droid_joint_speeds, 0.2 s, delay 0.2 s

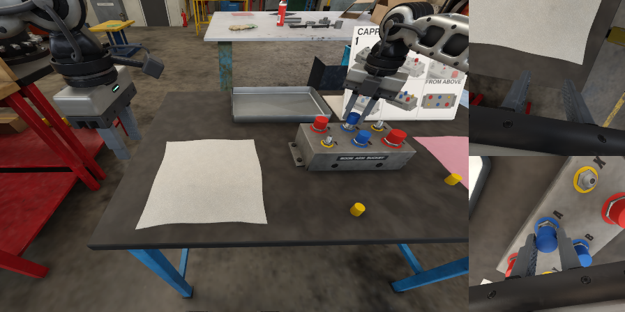R joints 96 44 -89 67 -88 96 -118, 548 -327 109, 0 0 -100, -64 -77 0, 27. L joints 117 52 -101 115 -71 93 -28, 381 199 158, 0 0 -100, -100 0 0, 44. Torso joints 387. Base. Head 0 45. Camera 122 0 382, 71 0 -71, 0 -100 0

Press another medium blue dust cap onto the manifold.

[-0.05, -0.01, -0.01, -0.02, -0.01, -0.05, -0.02, 1.00, -0.01, -0.02, 0.00, -0.02, 0.00, 0.00, -0.01, 0.60, -0.001, 0.000, 0.000, 0.00, 0.00, 0.00]
